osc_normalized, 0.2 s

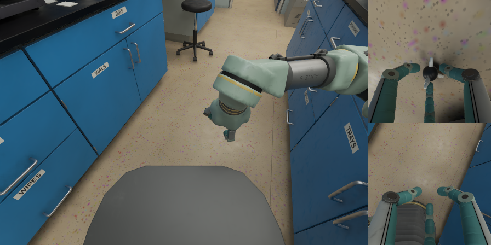R 440 -119 696, 41 -11 -91, -40 -91 -7, 38, tips 0 -27 146, 23 14 147, -23 14 147. L 39 395 29, -20 15 -97, 92 -30 -24, 45, tips 0 31 146, 27 -15 146, -26 -15 146. Base. Head 0 48. Camera 102 1 1079, 67 0 -75, 0 -100 0

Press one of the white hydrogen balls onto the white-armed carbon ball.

[0.000, 0.000, 0.000, 0.000, 0.000, 0.000, 0.46, 0.000, 0.000, 0.000, 0.000, 0.000, 0.000, 0.000, 0.000, 0.000, 0.000, -0.003, -0.018, 0.000, 0.000, 0.000, 0.35, 0.000, 0.000, 0.000, 0.000, 0.000, 0.000, 0.000, 0.000, 0.000, 0.000, 0.000, 0.000, 0.000, 0.000]
